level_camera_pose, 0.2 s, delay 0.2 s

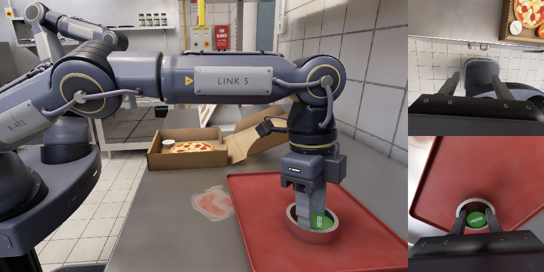R 171 264 322, 9 99 -8, 72 -1 69, 40. L -273 168 839, 15 98 -13, 4 -14 -99, 71. Base. Camera 1170, -1 33 94, 100 4 0
R543566331509599492572499569040 L432542460515598487504486401071 B500500500

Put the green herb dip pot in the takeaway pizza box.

R542561331509599492572499569037
